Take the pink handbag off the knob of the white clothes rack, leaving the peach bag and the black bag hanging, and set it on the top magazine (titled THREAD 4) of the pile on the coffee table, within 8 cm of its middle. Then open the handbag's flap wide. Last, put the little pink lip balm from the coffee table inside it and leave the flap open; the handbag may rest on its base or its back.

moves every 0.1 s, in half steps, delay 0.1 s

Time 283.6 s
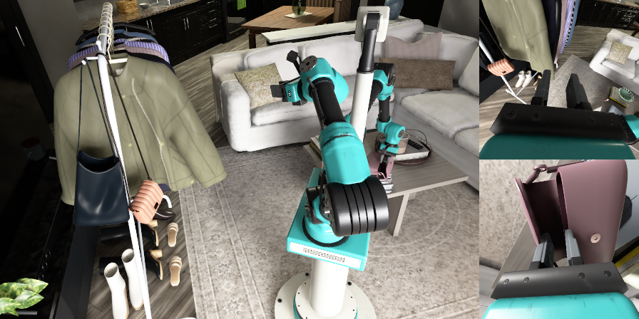C534 R692795652481597487414490550023 L523605501435526572574500567029

R498504501500502500540
hold
hold
hold
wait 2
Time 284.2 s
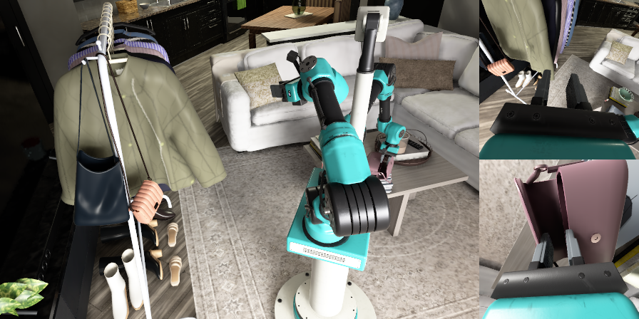C534 R692795652481597487414490551024 L523605501435526572574500567029

hold
hold
hold
hold
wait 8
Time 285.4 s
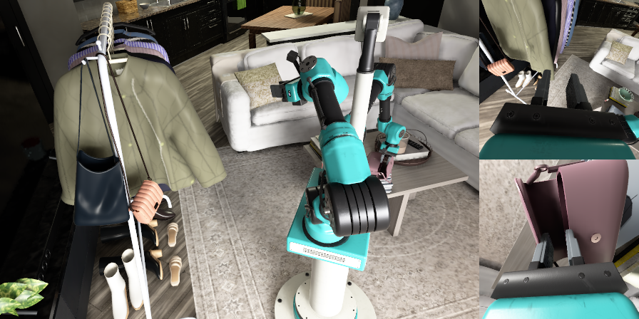C534 R692795652481597487414490551025 L523605501435526572574500567029

hold
hold
hold
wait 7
R498506501
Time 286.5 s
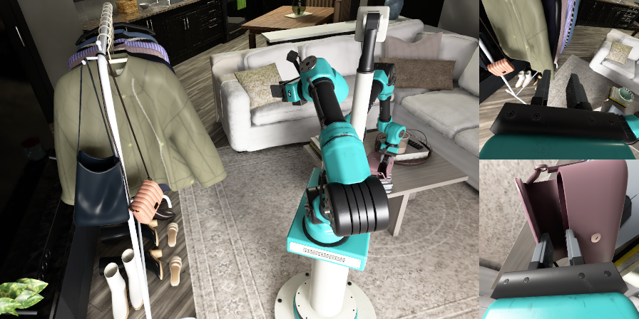C534 R692795652480597487414489551025 L523605501435526572574500567029

hold
hold
hold
hold
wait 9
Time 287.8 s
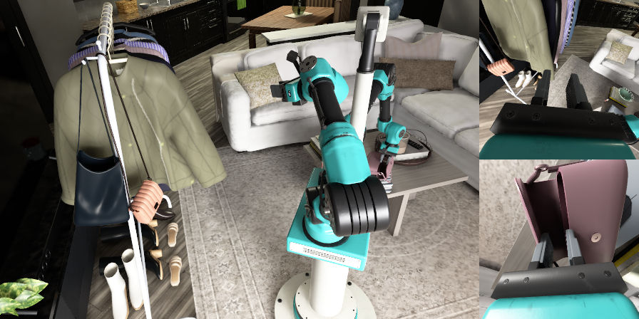C534 R692795652480597487415489551025 L523605501435526572574500567029

hold
hold
hold
hold
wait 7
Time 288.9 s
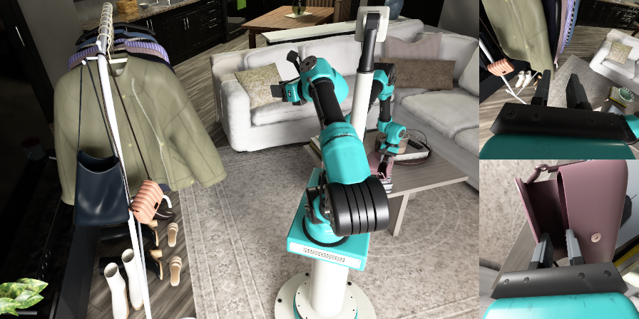C534 R692795652480597487415489551026 L523605501435526572574500567029

hold
hold
hold
hold
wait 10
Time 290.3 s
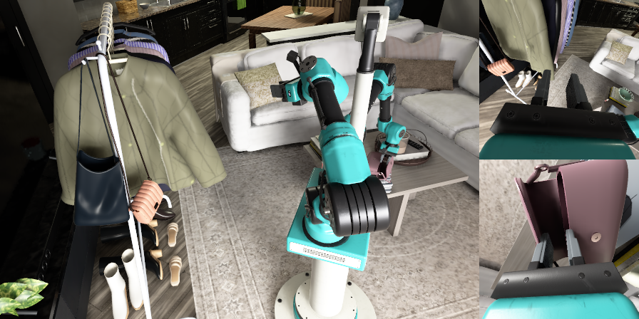C534 R692795652480597487415489551025 L523605501435526572574500567029

hold
R503496497499502498490
R506484494
R505462496
R502444499500498500500
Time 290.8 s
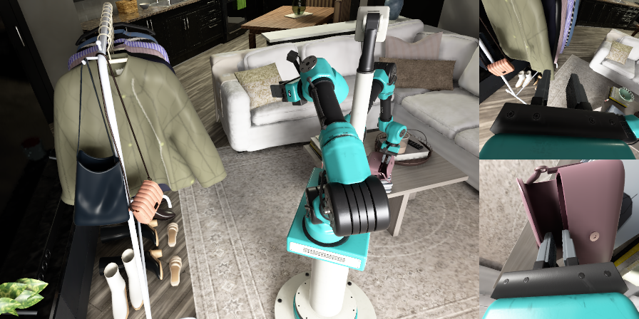C534 R693793651480597487415490551015 L523605501435526572574500567029

R509440497503496501500
R523450492503492503500
R544476486507482508500
R561500480510476511500
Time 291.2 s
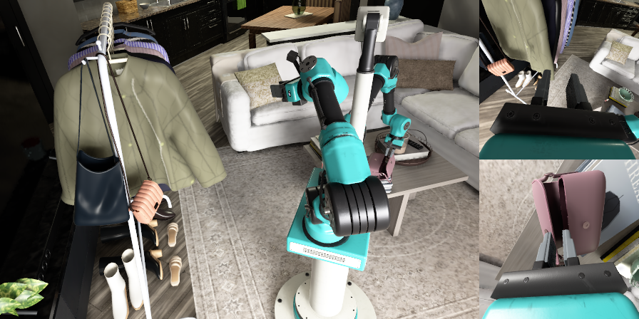C534 R696781650479597488412487547016 L523605501435526572574500567029

R566510478512474511500
R559510480509476510500
R546508485507482508500
R530506490506488506500
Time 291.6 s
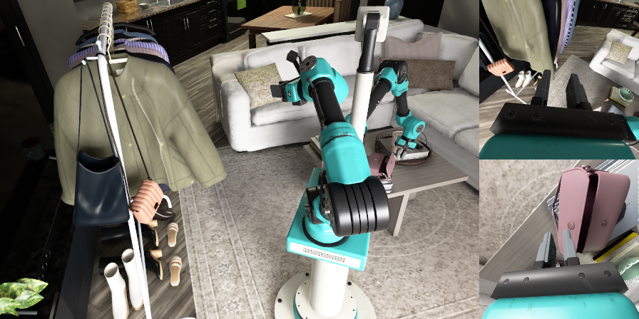C534 R709783646473596491407477529016 L523605501435526572574500567029

R515502495
hold
hold
hold
R496500506496502493510
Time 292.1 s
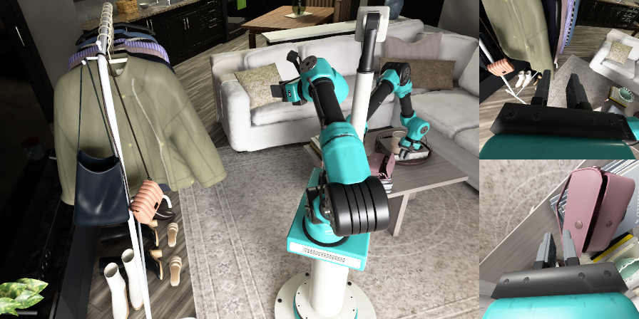C534 R712783645472596493407474525016 L523605501435526572574500567029

R491500511492506484500
R485498518488510477500
R484498520485512473500
R483496525484514472500
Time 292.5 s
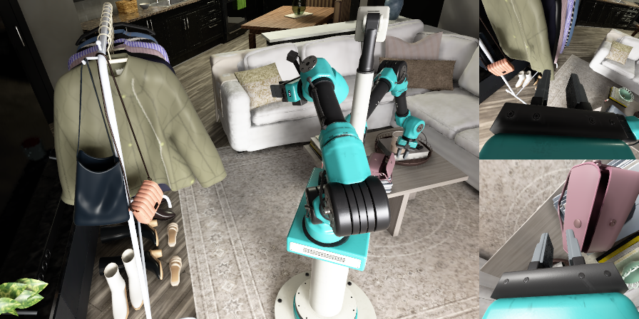C534 R711783647481598488406485530026 L523605501435526572574500567029

R482496523484514472500
R480496523484514470500
R480496523484514470500
R482496523486512471500
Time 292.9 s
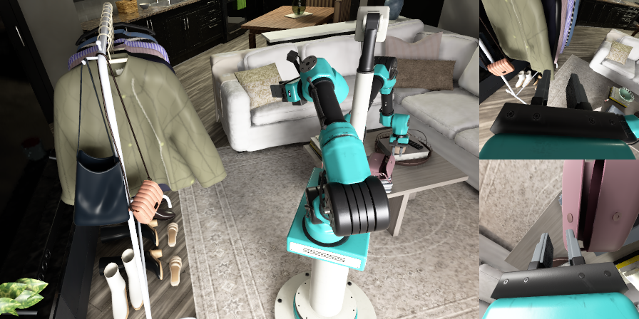C534 R707782652501597477409510539026 L523605501435526572574500567029

R482496523486512471500
R484498520487512473500
R485500518487512475500
R492512507492510482500
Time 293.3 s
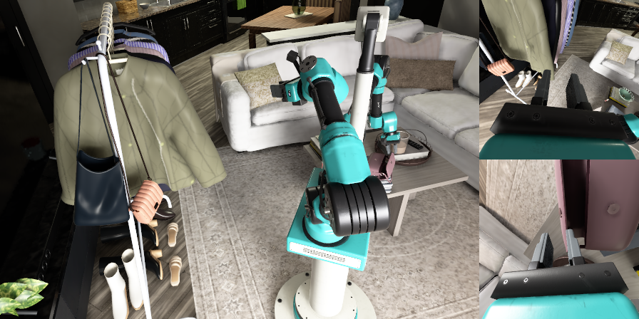C534 R703782657518592466417533545026 L523605501435526572574500567029

R501526497494506489500
R509536489496502495500
R510538486
R510536484
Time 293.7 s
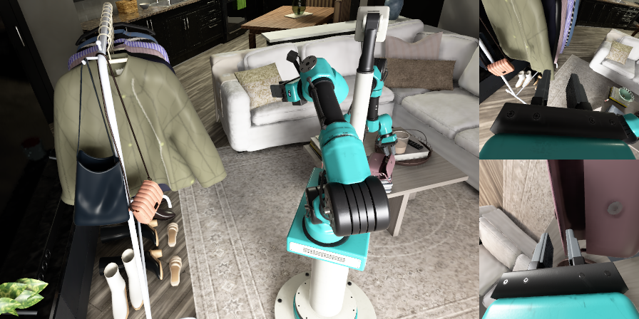C534 R703786657525588460423544546026 L523605501435526572574500567029

R510532486
R505520490
R501508497
hold
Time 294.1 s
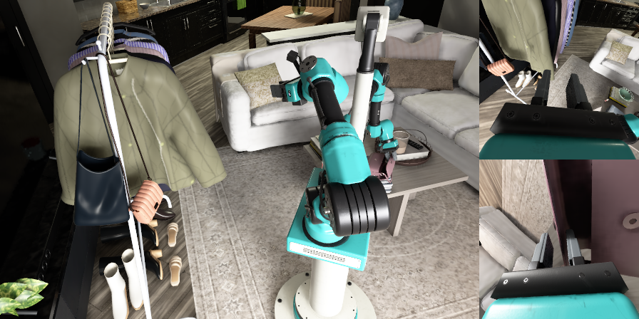C534 R704793654526588460423544546026 L523605501435526572574500567029

hold
R500500500500500500474
hold
hold
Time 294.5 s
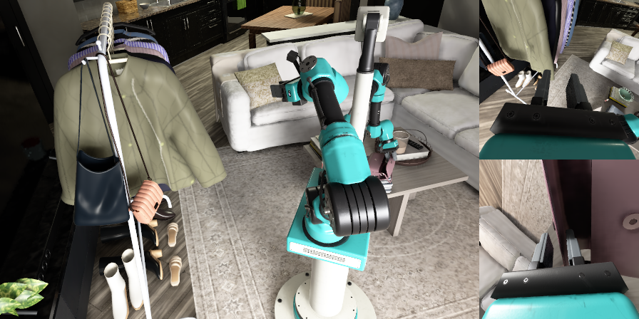C534 R704793654526588460423544546021 L523605501435526572574500567029

hold
hold
hold
hold
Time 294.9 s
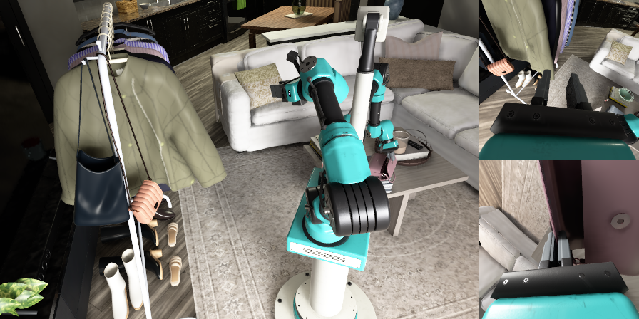C534 R704793654526588460423544546004 L523605501435526572574500567029

hold
hold
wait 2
R519498500500492500500
R540498499500486500500
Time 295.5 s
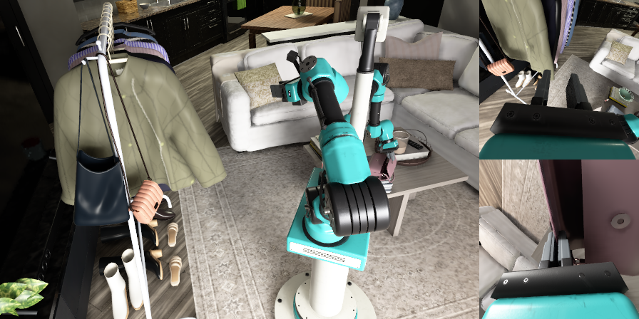C534 R704793654526588460423544546004 L523605501435526572574500567029

R548498499500484500500
R547496501500482500500
R544494506501480502500
R544494511502480506500
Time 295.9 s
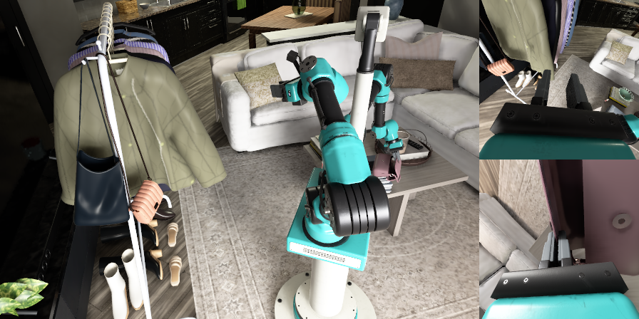C534 R713793654530588463418544537004 L523605501435526572574500567029

R541494516503478509500
R536494520504478511500
R527494516503482509500
R517496513503488508500
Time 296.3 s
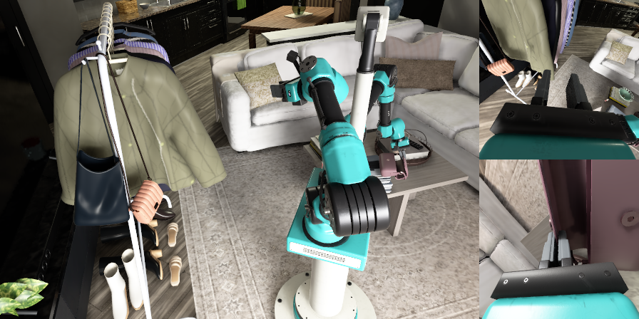C534 R722792657530591470410537524004 L523605501435526572574500567029

R509498508
hold
hold
hold
hold
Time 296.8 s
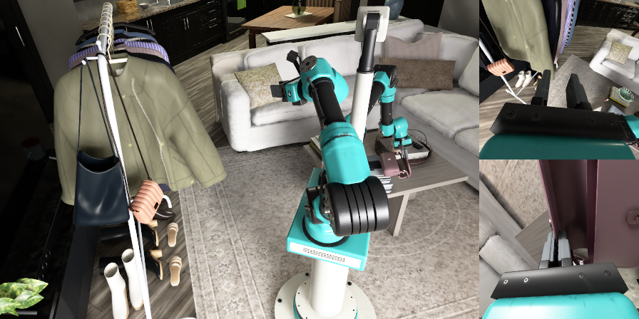C534 R725791659528592473408534519004 L523605501435526572574500567029

hold
R503496509503496508500
R504496520503492516500
R502496527501488523500
R502494531502486527500
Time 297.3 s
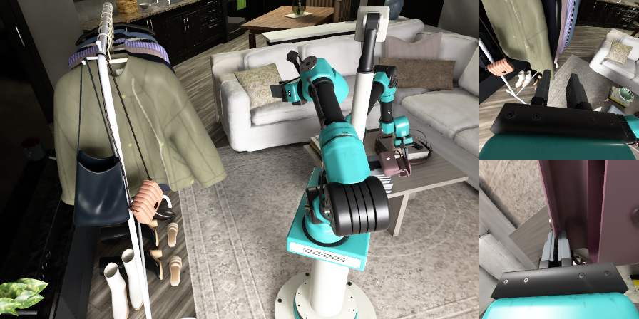C534 R725791661522594475405527516004 L523605501435526572574500567029

R501494534504486530500
R497494537502486533500
R486496534502488531500
R473498528502490527500
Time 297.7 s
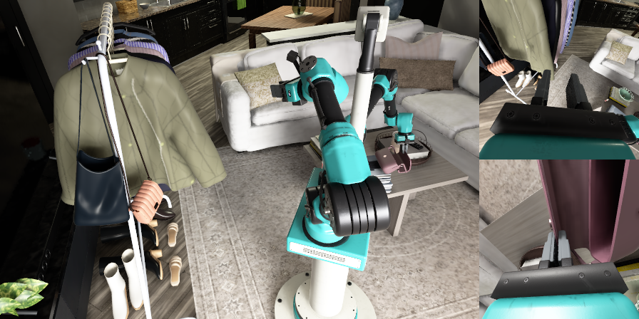C534 R725790669503598479400505506004 L523605501435526572574500567029

R464502518501492521500
R458504514499496517500
R457504510499498517500
R456504508499498517500
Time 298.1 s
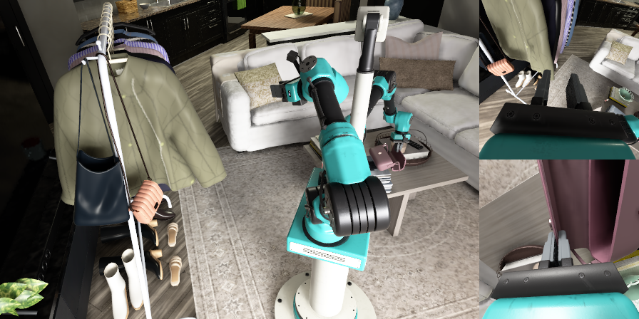C534 R717791673490597479400490501004 L523605501435526572574500567029

R458504508501496515500
R461504509500498513500
R477500506499498509500
hold
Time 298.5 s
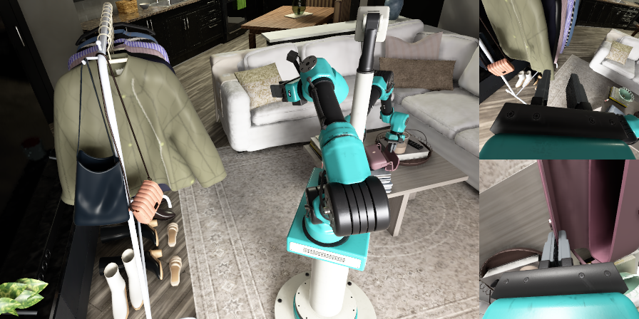C534 R708792675482596480402482500004 L523605501435526572574500567029

hold
hold
R500498500499500504500
R494500500498502507500
R478506499497502511500
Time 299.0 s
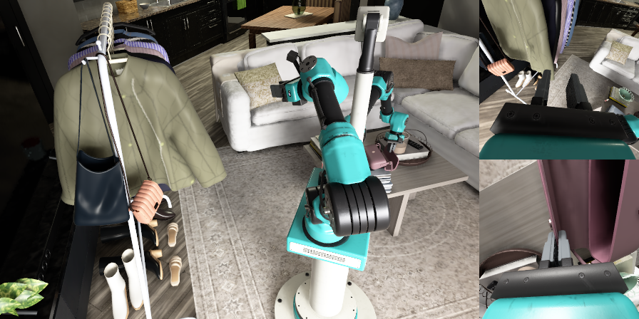C534 R708792675481596479402480499004 L523605501435526572574500567029

R468510498499502515500
R465510497499502517500
R474508498500502513500
R485504501
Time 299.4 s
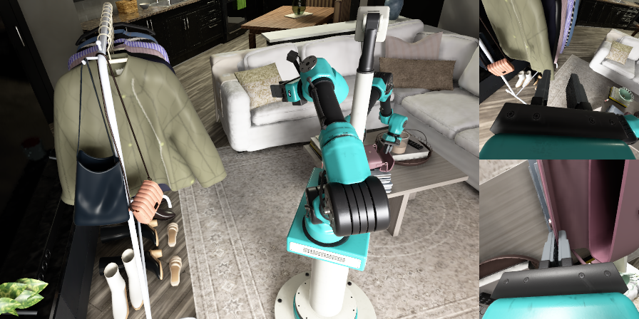C534 R702794675472594479404471501004 L523605501435526572574500567029

R496498499499500504500
R500496500
hold
hold
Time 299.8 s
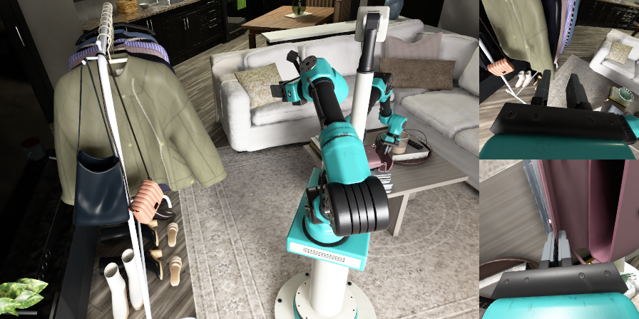C534 R701795675470593480405470501004 L523605501435526572574500567029

R491506499499500509500
R482514496499502517500
R479518492500502519500
R481516494499502517500
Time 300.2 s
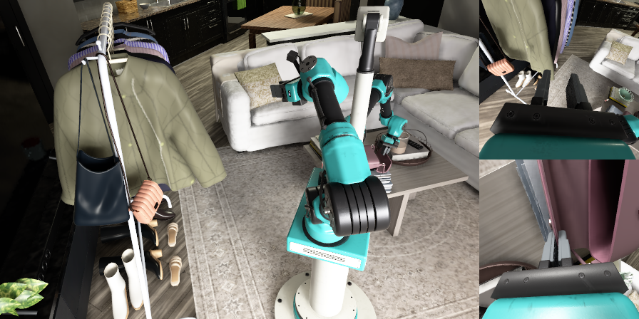C534 R698797674464591480407463502004 L523605501435526572574500567029

R489510497499502511500
R496502499
hold
hold
R498502501500500500540
